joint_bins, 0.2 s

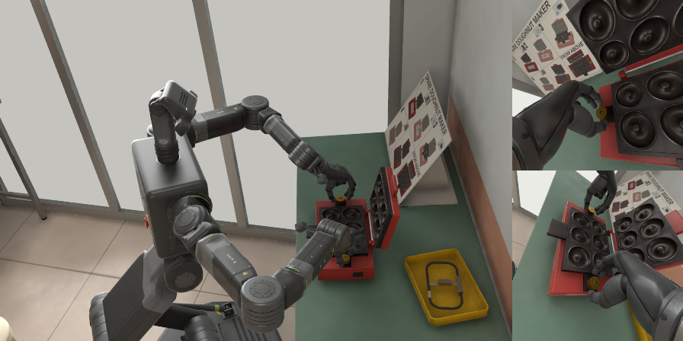R joints 118 79 -121 120 92 -44 -5, 423 -288 86, 0 0 -100, 74 68 -1, 33, tips 15 23 124, 24 71 125, 7 71 125, -10 40 66, -21 39 59. L joints 89 12 -88 96 47 -85 83, 521 -49 88, 1 -1 -100, -100 4 -1, 33, tips 15 -23 125, 24 -71 126, 6 -71 126, -10 -40 66, -21 -39 60. Torso joints 236. Base. Camera -36 -1360 1372, 17 76 -62, 94 -31 -12

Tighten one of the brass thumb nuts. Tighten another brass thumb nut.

110 120 148 107 178 108 42 81 128 129 128 128 128 128 128 126 128 128 128 128 128 128 128 126 111 132 112 128 92 171 75 128 126 128 127 131 128 129 130 128 128 128 128 128 128 128 127 128 128 128
